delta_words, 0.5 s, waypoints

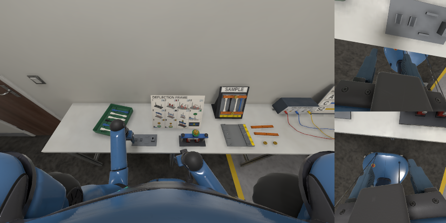R 87 706 174, -9 95 30, 96 1 26, 70. L -268 765 298, 1 100 0, 100 -1 0, 50. Base. Head 0 54. Camera 897, 0 81 59, 100 0 0

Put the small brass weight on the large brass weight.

done
